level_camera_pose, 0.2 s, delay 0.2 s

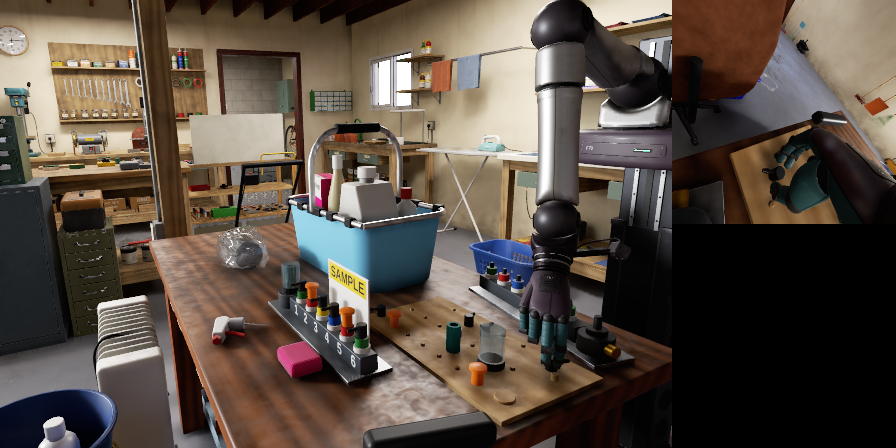R 358 397 699, 0 100 0, -47 0 -88, 26, tips 15 26 124, 23 68 125, 6 67 125, -10 40 66, -22 39 60. Base. Camera 435, -1 22 97, 100 3 0
R589599425500600500453500412026t500500500i500500500m500500500r500500500l500500500 B500500500

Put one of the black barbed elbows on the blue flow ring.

R589601425500600500453500412020t500505500i500496500m500496500
